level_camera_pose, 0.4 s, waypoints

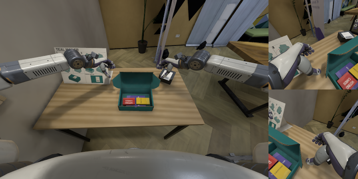R 177 399 462, -46 89 1, -18 -11 98, 70, tips 15 4 124, 21 89 126, 3 89 125, -13 89 122, -28 92 108. L -155 399 467, 46 89 0, -21 10 -97, 71, tips 16 -4 124, 21 -89 125, 4 -89 125, -13 -89 122, -27 -88 109. Base. Head 0 52. Camera 1400, 0 79 62, 100 0 0
R544600365454589501482489598070t500500500i500500500m500500500r500500500l500500500 L461600367546589500479510403071t500500500i500500500m500500500r500500500l500500500 B500500500 E500500

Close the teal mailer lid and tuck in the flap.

R542602369462592493455489589069r500499500 L465602370538592492452512413071m500501500l499497499
